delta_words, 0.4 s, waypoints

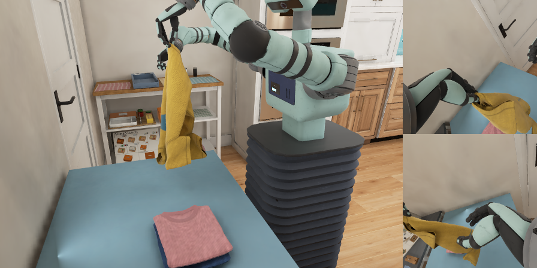R -118 142 1037, 35 27 -90, -88 43 -21, 35, tips 13 15 104, 18 63 105, 4 63 105. L -101 65 871, -1 100 0, 99 1 16, 0, tips 13 -32 106, 18 -41 105, 4 -39 105. Base. Camera 588, -1 39 92, 100 2 0

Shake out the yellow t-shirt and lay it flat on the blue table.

R right 13 up 5 near 37 tipnear 3 cw 1 tipright 4 open 1t500500500i500501500m500499500 L right 0t503469485i497520490m500509495 B500500500
